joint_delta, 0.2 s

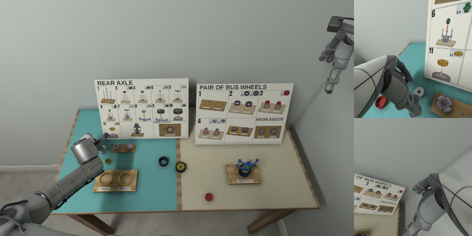R joints 105 35 -57 84 -108 100 -113, 605 47 554, 0 0 -100, 100 0 0, 104, tips 9 -10 133, 25 112 135, 7 113 135, -11 113 131. L joints -26 72 -11 92 21 -38 111, 385 760 33, 27 -11 -96, -31 -95 2, 21, tips 15 -25 122, 17 -77 123, 7 -47 80, -11 -44 71. Torso joints 832. Base. Camera 80 224 908, 55 25 -80, 40 -92 -1

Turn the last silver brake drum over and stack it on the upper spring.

R500500500501500500501500 L530475482477485498492501t500500500m500500500r500500500 B500500500
